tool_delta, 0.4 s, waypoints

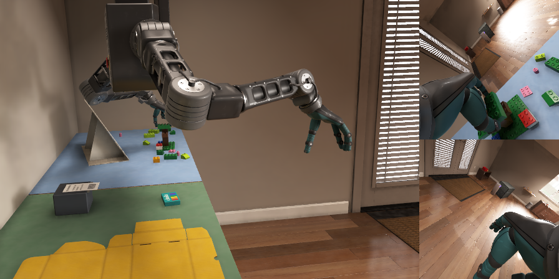R 334 314 1163, 0 100 0, 97 0 26, 96, tips 15 -12 123, 21 106 124, 4 106 125, -13 107 122. L -257 421 2124, -1 98 19, -100 0 -6, 39, tips 15 -9 125, 15 -83 125, 6 -44 63, -10 -43 56. Base. Camera 1334, -1 23 97, 100 3 0

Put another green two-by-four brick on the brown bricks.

R500500500 L503498520500501501485t501486499i501515499m500499500r500501501 B500500500
